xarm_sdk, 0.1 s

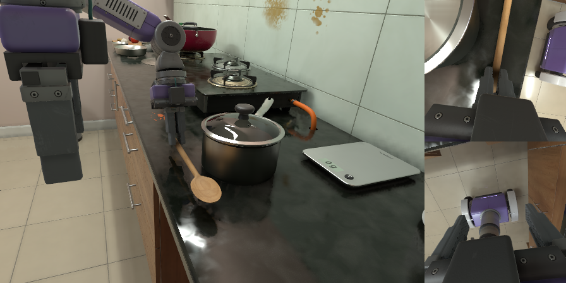R 413 -118 197, 0 0 -100, 0 -100 0, 94. L 605 177 46, 0 -38 -93, -100 -1 0, 11. Camera 447 -410 328, 35 84 -42, 93 -36 6
right.set_servo_cartesian([413.0, -118.0, 196.6, -180.0, 0.0, 0.0])
right.set_gripper_position(850)
left.set_servo_cartesian([605.1, 176.8, 46.0, -179.9, -22.1, -89.7])
left.set_gripper_position(101)

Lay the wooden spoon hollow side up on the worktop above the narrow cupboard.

left.set_servo_cartesian([605.1, 176.8, 61.9, -180.0, -22.2, -89.7])
left.set_gripper_position(2)
